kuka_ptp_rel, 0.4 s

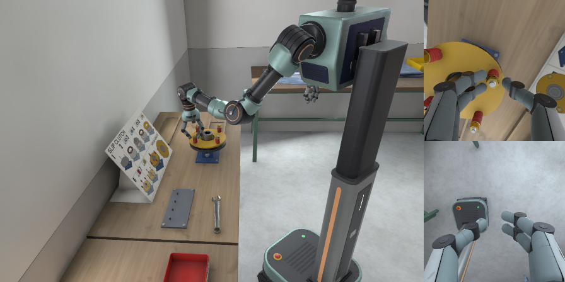R joints -8 28 121 29 -109 105, 362 -322 1040, 0 0 -100, 0 -100 0, 22, tips 0 -20 145, 12 19 146, -12 19 147. L joints 24 20 73 21 -100 -121, 527 380 998, -3 -5 -100, 43 90 -6, 23, tips 0 20 145, 12 -20 146, -12 -19 147. Torso joints 931. Base. Camera -561 1053 1699, 70 -51 -50, -60 -80 -4

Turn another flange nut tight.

R: PTP_REL {A1 0.05, A2 -0.01, A3 -0.07, A4 -0.01, A5 0.00, A6 -0.03}
R: GRIP(21.9)
L: PTP_REL {A1 -2.60, A2 0.78, A3 3.60, A4 1.14, A5 1.79, A6 48.51}
L: GRIP(23.3)
